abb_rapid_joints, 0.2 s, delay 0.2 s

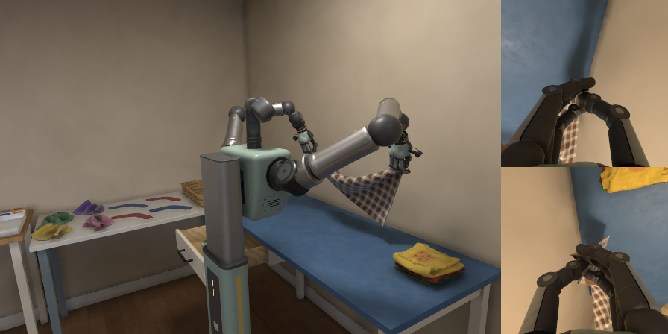R joints 145 54 -123 100 -72 21 -40, 599 -317 1230, 43 15 -89, -90 9 -42, 0, tips 0 -2 141, 23 -3 141, 0 14 148, -23 2 143. L joints 145 45 -124 103 -65 23 -29, 604 243 1232, 42 -17 -89, 91 7 41, 0, tips 0 -2 140, 23 6 141, 0 -13 149, -23 4 142. Torso joints 752. Base. Camera -656 -1152 1559, 50 84 -21, 85 -52 -5
T_ROB_R: MoveAbsJ [144.6,53.5,-123.1,100.2,-71.6,21.0,-39.5], vmax, fine, tool0;
T_ROB_R: g_MoveTo 0.0;
T_ROB_R: Set_thumb [0.0,-1.7,141.0];
T_ROB_R: Set_index [23.0,-2.8,141.2];
T_ROB_R: Set_middle [0.0,13.8,147.6];
T_ROB_R: Set_ring [-23.0,2.3,142.9];
T_ROB_L: MoveAbsJ [144.7,45.1,-124.1,102.6,-65.2,22.8,-29.3], vmax, fine, tool0;
T_ROB_L: g_MoveTo 0.0;
T_ROB_L: Set_thumb [0.0,-1.6,140.2];
T_ROB_L: Set_index [23.0,5.9,141.1];
T_ROB_L: Set_middle [0.0,-13.5,148.7];
T_ROB_L: Set_ring [-23.0,3.7,142.3];
Set_torso [751.6];
Set_base [0.0,0.0,0.0];

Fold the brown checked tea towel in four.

T_ROB_R: MoveAbsJ [144.9,54.2,-122.9,100.5,-72.0,21.7,-39.5], vmax, fine, tool0;
T_ROB_R: Set_thumb [0.0,11.5,132.6];
T_ROB_R: Set_index [23.0,-2.9,141.3];
T_ROB_R: Set_middle [0.0,-4.2,140.6];
T_ROB_R: Set_ring [-23.0,-0.7,141.5];
T_ROB_L: MoveAbsJ [145.2,45.9,-124.2,103.3,-65.6,22.7,-29.4], vmax, fine, tool0;
T_ROB_L: Set_thumb [0.0,-13.2,132.9];
T_ROB_L: Set_index [23.0,5.6,141.1];
T_ROB_L: Set_middle [0.0,6.4,140.6];
T_ROB_L: Set_ring [-23.0,5.8,140.8];
Set_base [-0.1,0.1,0.0];
